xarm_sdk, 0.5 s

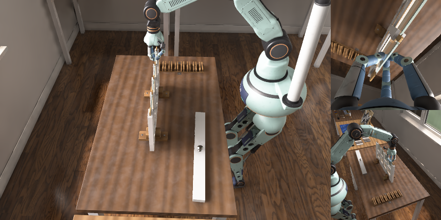R 559 -16 254, -2 3 -100, 100 0 -2, 0, tips 0 -10 146, 5 5 146, -6 5 146. Base. Camera 483 1149 1097, 1 -69 -72, -100 -2 0
arm.set_servo_cartesian([559.5, -16.0, 254.4, -178.8, -1.4, 89.9])
arm.set_gripper_position(1)
arm.move_thumb(0.0, -10.2, 146.4)
arm.move_index(4.7, 4.7, 145.9)
arm.move_middle(-5.7, 4.6, 145.9)
base.move(0.0, 0.0, 0.0)

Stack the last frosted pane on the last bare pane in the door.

arm.set_servo_cartesian([559.2, -16.2, 240.8, -178.8, -1.4, 89.9])
arm.set_gripper_position(49)
arm.move_thumb(0.0, 1.8, 139.9)
arm.move_index(-9.8, -4.8, 135.9)
arm.move_middle(7.8, -4.4, 135.9)
base.move(0.0, 0.2, 0.0)
